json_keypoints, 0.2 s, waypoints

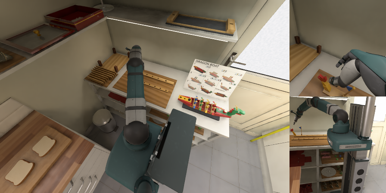R 472 -711 1012, 42 -1 -91, -2 -100 0, 23, tips 15 20 124, 15 74 126, 6 43 74. Base. Head -65 55. Camera -28 107 1671, 24 -52 -82, -91 -42 0
{"arm": {"points": [422.1, -709.8, 1121.2, 472.9, -689.2, 1012.2, 471.9, -732.5, 1012.2], "thumb": [14.6, 20.3, 124.1], "index": [15.4, 74.2, 125.7], "middle": [5.9, 43.0, 73.9]}, "base": [0.0, 0.0, 0.000], "head": [-1.134, 0.961]}

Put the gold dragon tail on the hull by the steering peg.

{"arm": {"points": [421.2, -709.6, 1121.7, 472.1, -689.1, 1012.8, 471.0, -732.5, 1012.7], "thumb": [14.8, 20.3, 124.2], "index": [15.3, 74.2, 125.7], "middle": [5.8, 43.4, 73.4]}, "base": [10.0, 0.0, 0.000]}
